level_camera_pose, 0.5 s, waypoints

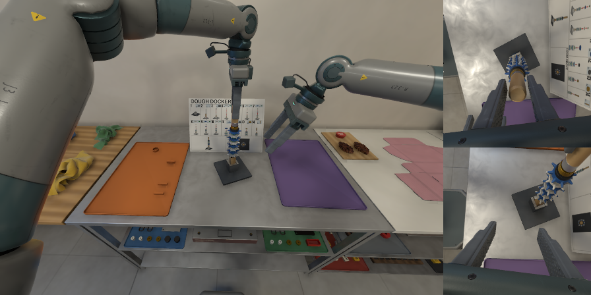R 169 331 425, -42 91 7, 15 0 99, 74. L 50 262 517, 0 100 0, -3 0 100, 37. Base. Head 1 40. Camera 588, 0 64 77, 100 0 0
R542583356458591507515500599074 L513566379500600500497500600037 B500500500 E500500

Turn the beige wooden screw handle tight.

L513565379500600500497500600018 E501500
